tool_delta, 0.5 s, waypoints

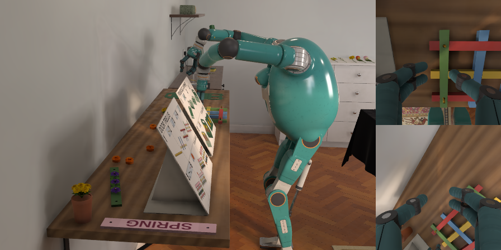R -10 347 2422, -44 90 0, 75 37 54, 35, tips 0 -27 146, 12 26 146, -12 25 146. L 68 496 2151, -8 100 1, 14 0 99, 35, tips 0 26 145, 12 -25 146, -12 -25 146. Base. Camera 582, 0 27 96, 100 -1 0

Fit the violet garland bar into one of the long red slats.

R506491497501501506500t500501500i500500500m500500500 L491429341500542534501t500500500i500500500m500500500 B501502501
